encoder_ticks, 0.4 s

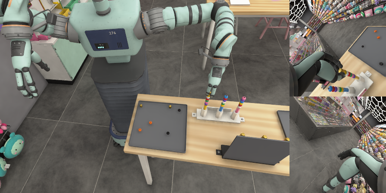R joints 138 56 -89 88 -112 99 -149, 527 -84 1250, 0 0 -100, 100 0 0, 81, tips 13 -10 103, 18 89 104, 3 90 105. L joints -37 84 50 120 111 -69 22, 374 454 988, -1 0 -100, -97 24 1, 12, tips 13 -27 104, 21 -52 105, 5 -52 106. Torso joints 216. Base. Camera 866 249 1592, -62 -9 -78, -3 100 -9
3618,2687,1033,3050,775,3170,354,81,13,-10,103,18,89,104,3,90,105,1625,2998,2622,3415,3305,1264,2296,12,13,-27,104,21,-52,105,5,-52,106,216,0,0,2048

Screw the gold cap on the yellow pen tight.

3618,2686,1033,3050,775,3170,355,81,13,-10,103,18,89,104,3,90,105,1588,3006,2646,3463,3191,1267,2511,17,13,-25,104,21,-54,105,5,-54,105,216,0,0,2048
